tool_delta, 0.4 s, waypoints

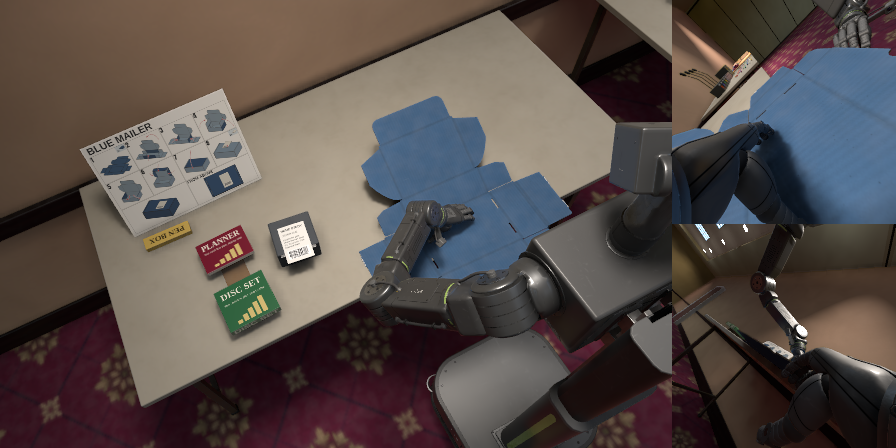R 418 1398 582, -76 61 21, -59 -79 17, 62, tips 13 2 104, 17 76 105, 3 77 105, -10 76 102, -23 79 90. L 213 1354 734, 1 100 2, -87 2 -49, 81, tips 13 32 89, 17 -110 90, 3 -112 90, -11 -111 87, -26 -105 71. Base. Camera 2112, -8 87 49, 100 9 0

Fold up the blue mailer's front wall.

R499521512504502499501t500499500i500500500m500500500r499501500l500501500 L500501507498501500500t500498501i500499500m500509506r500501501l500500499 B500500500
